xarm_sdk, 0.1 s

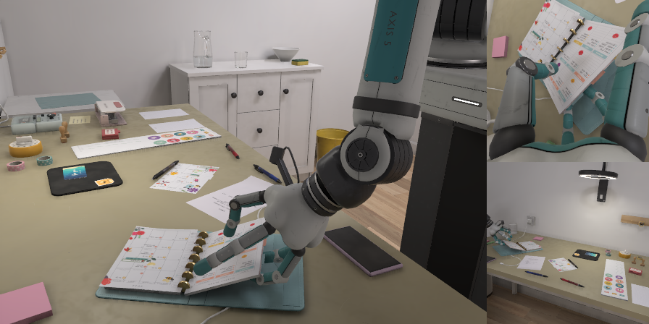R 535 93 64, 43 -53 -73, -50 53 -68, 60, tips 0 -38 146, 112 -36 130, 22 30 147, -22 31 147, -112 -37 130. Camera 774 603 418, -38 -85 -35, -91 41 1
arm.set_servo_cartesian([535.4, 93.2, 63.7, -137.1, -2.3, -138.7])
arm.set_gripper_position(321)
arm.move_thumb(0.0, -38.2, 146.4)
arm.move_index(111.7, -36.2, 130.3)
arm.move_middle(21.9, 29.6, 146.6)
arm.move_ring(-22.4, 31.3, 146.5)
arm.move_little(-112.4, -36.6, 129.5)

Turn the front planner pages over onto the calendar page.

arm.set_servo_cartesian([535.6, 93.1, 63.7, -136.9, -1.9, -138.7])
arm.set_gripper_position(320)
arm.move_thumb(0.0, -37.9, 146.3)
arm.move_index(113.4, -37.2, 128.5)
arm.move_middle(22.3, 30.4, 146.6)
arm.move_ring(-21.9, 30.6, 146.1)
arm.move_little(-112.6, -36.7, 129.3)
